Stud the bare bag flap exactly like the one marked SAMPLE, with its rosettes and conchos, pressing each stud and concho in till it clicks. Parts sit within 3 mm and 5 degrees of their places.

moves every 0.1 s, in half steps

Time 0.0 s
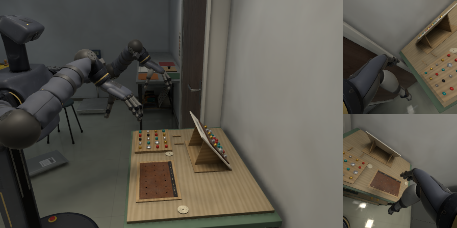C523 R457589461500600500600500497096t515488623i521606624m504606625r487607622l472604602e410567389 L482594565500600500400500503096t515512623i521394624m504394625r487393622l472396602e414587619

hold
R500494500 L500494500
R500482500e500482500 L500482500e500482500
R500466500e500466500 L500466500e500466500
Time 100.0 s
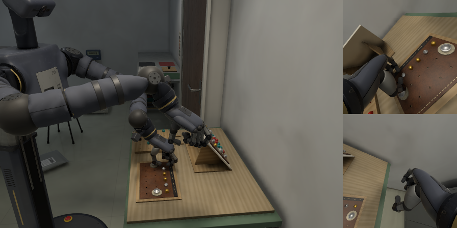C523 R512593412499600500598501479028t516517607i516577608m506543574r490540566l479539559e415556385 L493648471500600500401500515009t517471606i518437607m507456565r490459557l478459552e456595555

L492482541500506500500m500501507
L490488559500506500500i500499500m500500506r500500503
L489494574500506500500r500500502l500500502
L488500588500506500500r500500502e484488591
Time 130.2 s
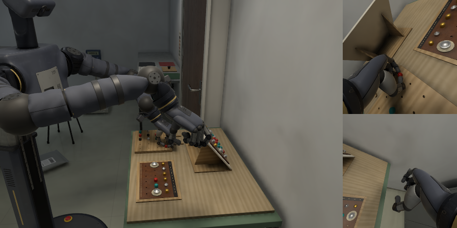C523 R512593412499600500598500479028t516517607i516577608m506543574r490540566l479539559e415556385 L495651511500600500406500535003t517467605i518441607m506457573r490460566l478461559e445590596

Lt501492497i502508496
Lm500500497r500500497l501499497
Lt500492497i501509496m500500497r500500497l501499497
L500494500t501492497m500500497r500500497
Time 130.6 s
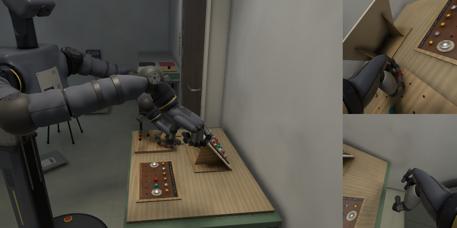C523 R512593412499600500598500479028t516517607i516577608m506543574r490540566l479539559e415556385 L495651511500600500406500535002t518466606i519442607m506457570r490460562l479460556e445590596

L500486500m500500497r500500497l500500498e504488500
L500476494t501491496i502509495m500500497r500500497l500500498
L497472486
L493476470m500500497r500499498l500499498
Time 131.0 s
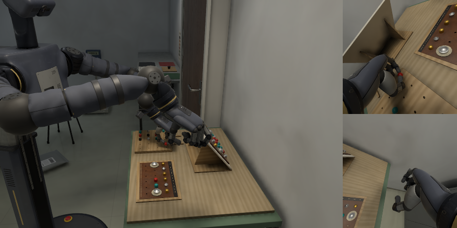C523 R512593412499600500598500480028t516517607i516577608m506543574r490540566l479539559e415556385 L495646509500600500406500535002t518466606i519442608m506457566r490460559l479460553e446588596

L492484456
L489492436
L486498420m500499499r500499499l500499499e529512434
L482502404e530514419
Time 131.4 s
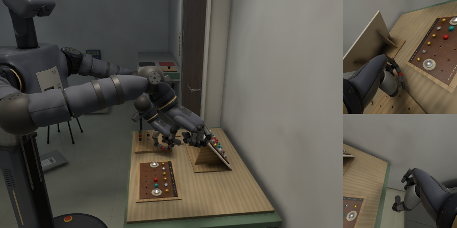C523 R512593412499600500598501479028t516517607i516577608m506543574r490540566l479539559e415556385 L492644494500600500406500535002t518466606i519442608m506456564r490459557l478459551e451590585

L481502396e528516407
L480504392m500499499r499499499e521516401
L481504396
L483504406
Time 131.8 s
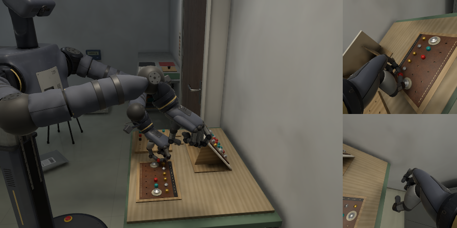C523 R512593412499600500598500479028t516517607i516577608m506543574r490540566l479539559e415556385 L487645472500600500406500535003t518466606i519442608m506455563r490458556l478458551e456594564

L484504423
L488504445
L493506462
L497508480
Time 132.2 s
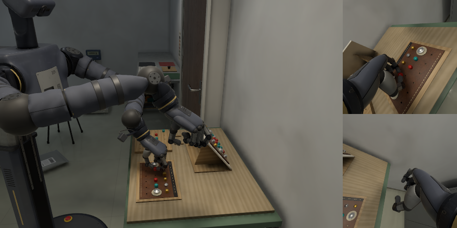C523 R512593412499600500598500479028t516517607i516577608m506543574r490540566l479539559e415556385 L485646460500600500406500535003t518466606i519442608m506455563r490458556l478458551e455596551

L498508490
L499510498
L497510499
L500506500e503496501
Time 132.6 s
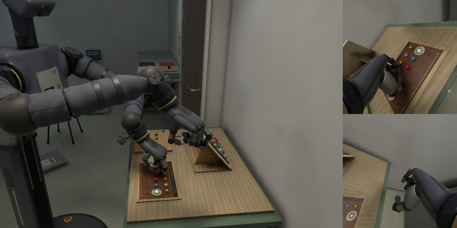C523 R512593412499600500598500479028t516517607i516577608m506543574r490540566l479539559e415556385 L485649459500600500406500535003t518466606i519442608m506455563r490458556l478458551e455597549

L500502500
hold
hold
hold
L501508504
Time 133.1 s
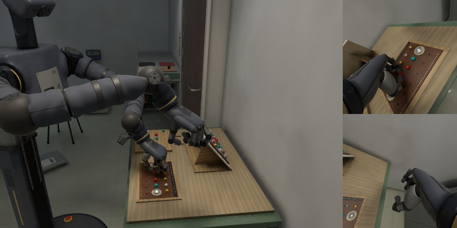C523 R512593412499600500598500479028t516517607i516577608m506543574r490540566l479539559e415556385 L485649460500600500406500535003t518466606i519442608m506455563r490458556l478458551e455596549

L502516506
L501516504
L501512502
L500508500
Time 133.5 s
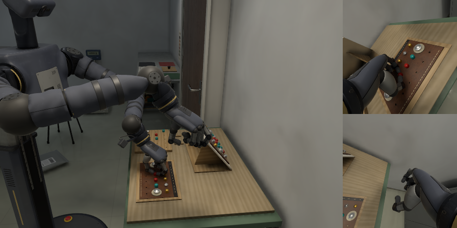C523 R512593412499600500598500479028t516517607i516577608m506543574r490540566l479539559e415556385 L485652460500600500406500535003t518466606i519442608m506455563r490458556l478458551e454598550

L500506500
hold
hold
hold
L500516500t502489495i502512494r500499499
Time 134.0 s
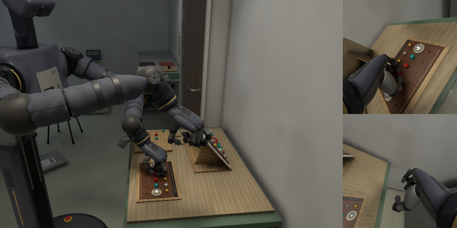C523 R512593412500600500598500480028t516517607i516577608m506543574r490540566l479539559e415556385 L485652460500600500406500535003t518466606i519442608m506455563r490458556l478458551e454598550

L500526500i502512493
L499528503
L500526500t501488495
hold
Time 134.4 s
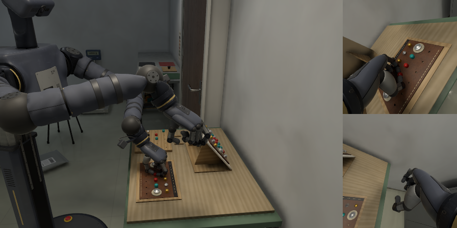C523 R511592413500600500598500480028t516517607i516577608m506543574r490540566l479539559e415556385 L485653460501600499406501535003t518466605i520442607m506455563r490457556l478458551e454598550

hold
hold
L501514502t500494498i500506498
L501504502t500501500i500501500
L501502502t500502500i500499500
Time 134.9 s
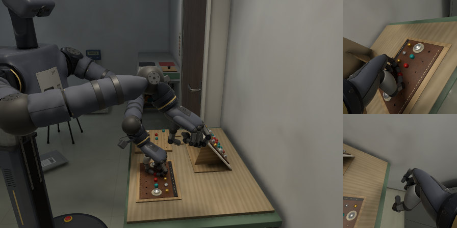C523 R512593412499600500598501479028t516517607i516577608m506543574r490540566l479539559e415556385 L485653460500600500406500535004t517467605i519442607m506455563r490457556l478458551e454598550

L501498502t500503500i500497500
L498490501t500504501i500496500
L498482501
L500474504t500501500i499497500m500501504r500500503l500501503
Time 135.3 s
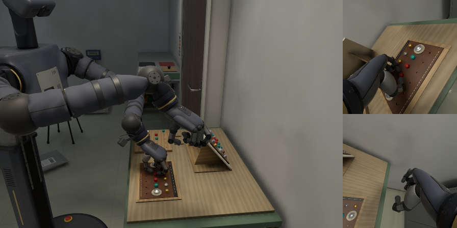C523 R512593412499600500598500479028t516517607i516577608m506543574r490540566l479539559e415556385 L485650460500600500406500535010t517471606i519438607m506455563r490457556l478458551e454598550

L500472513i499497501m500502507r500501504
L499476526i499498501m500501508r500502507l501502506e508484527
L498482541t500500501m500500506e506486540
L497490561m500500505r500499503l500500503e501492559
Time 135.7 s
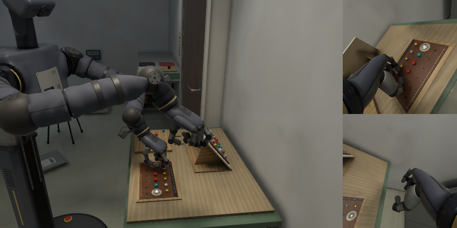C523 R512593412499600500598500480028t516517607i516577608m506543574r490540566l479539559e415556385 L485645467500600500406500535010t517471606i518435608m506456572r490459563l479461557e456595556

L498494575r500500502l500500502e495494574
L496498589r500500502l500500502e489494587
L495500596e483492594
L494500600i499499500r500501501e477488594
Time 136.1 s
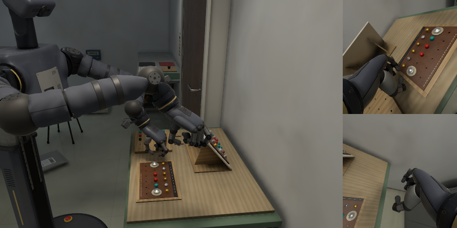C523 R512593412499600500598501480028t516517607i516577608m506543574r490540566l479539559e415556385 L484645487500600500406500535010t517471607i518435608m506457574r490459565l478461559e454593574

L496498599r500501501e471484594
L496500599e465480592
L494500598
L494500598
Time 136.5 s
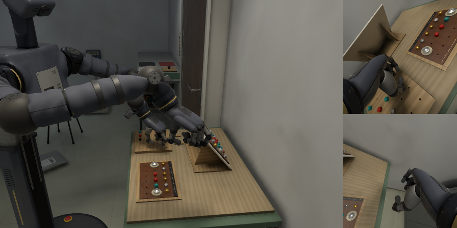C523 R512593412499600500598501480028t516517607i516577608m506543574r490540566l479539559e415556385 L483645509500600500406500535010t517471607i517435608m506457574r490460566l478461559e446589595

L495500598
L496500589
L497500573
L498502552
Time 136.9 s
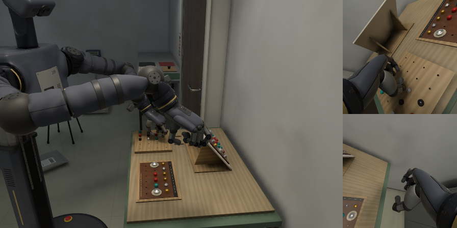C523 R512593412499600500598500480028t516517607i516577608m506543574r490540566l479539559e415556385 L483645527500600500406500535010t517471607i517435608m506457574r490460566l478461559e436584611

L500506534
L499508520
L499508509
L500508504
